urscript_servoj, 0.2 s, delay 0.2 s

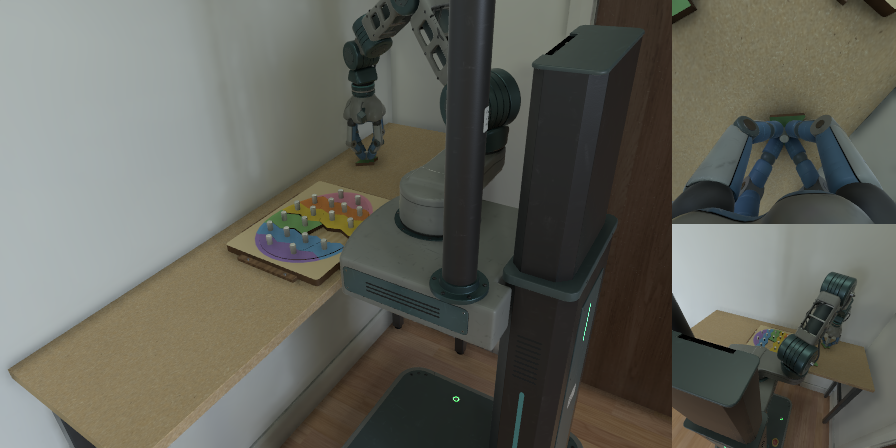R joints 90 -66 37 97 0 46 -9, 441 -338 831, 0 0 -100, 97 -26 0, 11, tips 0 -15 158, 16 0 158, 0 16 158, -15 0 158. Torso joints 566. Base. Camera -339 800 1454, 53 -67 -52, -81 -58 -8
servoj([1.5701, -1.1467, 0.6477, 1.6896, 0.0005, 0.8049, -0.1638])
rq_move(237)
set_thumb([0.000, -0.015, 0.158])
set_index([0.016, 0.000, 0.158])
set_middle([0.000, 0.016, 0.158])
set_ring([-0.015, 0.000, 0.158])
set_torso([0.566])
set_base([0.000, 0.000, 0.0000])

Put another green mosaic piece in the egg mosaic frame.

rq_move(255)
set_thumb([0.000, -0.006, 0.154])
set_index([0.004, 0.000, 0.152])
set_middle([0.000, 0.003, 0.152])
set_ring([-0.002, 0.000, 0.152])
set_base([0.000, 0.000, 0.0001])
